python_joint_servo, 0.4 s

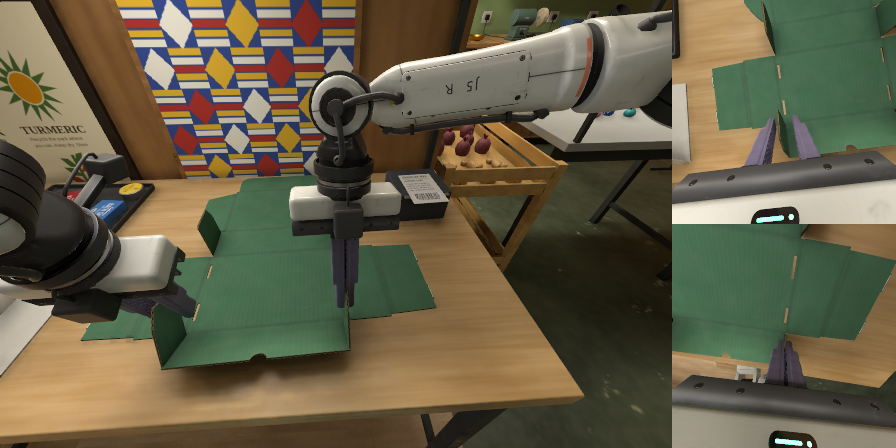R joints 116 25 -110 100 -55 82 -107, 382 -82 845, -23 3 -97, -12 -99 0, 2. L joints 98 49 -85 129 -97 90 -106, 413 160 847, 31 -3 -95, -12 -99 0, 31. Torso joints 205. Base. Camera 153 -18 1184, 75 -17 -64, -22 -98 0
right.servo_j([2.019, 0.445, -1.919, 1.742, -0.966, 1.433, -1.874])
right.gripper.move(0.002)
left.servo_j([1.710, 0.850, -1.483, 2.255, -1.686, 1.575, -1.858])
left.gripper.move(0.031)
torso.move(0.205)
base.move(0.000, 0.000, 0.000)

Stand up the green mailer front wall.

right.servo_j([1.784, 0.278, -1.925, 1.150, -0.724, 1.789, -2.206])
right.gripper.move(0.000)
left.servo_j([1.689, 0.885, -1.500, 2.341, -1.866, 1.522, -1.802])
left.gripper.move(0.027)
torso.move(0.204)
